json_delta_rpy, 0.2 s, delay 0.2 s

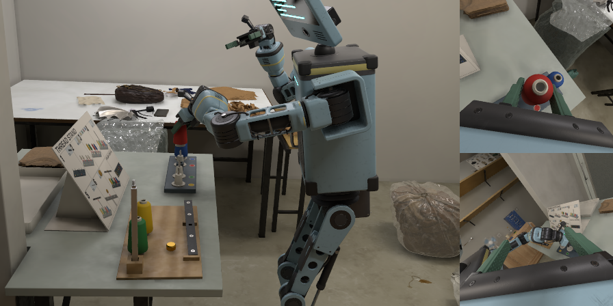R 325 -305 510, 48 87 -13, 77 -49 -41, 110. L 538 -133 173, 53 -39 -75, -60 -80 0, 49. Base. Camera 268 1682 724, 3 -94 -33, -100 -5 5

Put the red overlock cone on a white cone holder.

{"left": {"position": {"x": 0.0, "y": -0.1, "z": -19.5}, "rotation": {"roll": 0.3, "pitch": 0.2, "yaw": 0.0}, "grip": 0.36}}
